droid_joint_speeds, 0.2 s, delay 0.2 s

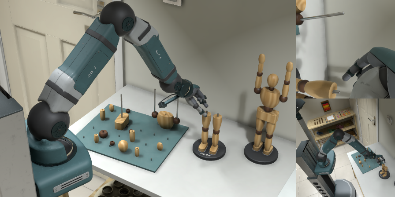R joints -4 41 109 -21 -52, 685 25 184, 43 -45 -78, 73 68 1, 28, tips 15 17 124, 16 77 126, 7 42 70. Torso joints 626. Camera -395 -1052 1194, 51 67 -54, 80 -60 0

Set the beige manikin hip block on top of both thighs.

[0.01, -0.01, -0.03, 0.07, 0.00, 0.71, 0.000, 0.000, 0.000, 0.000, 0.000, 0.000, 0.000, 0.000, 0.000, 0.000]
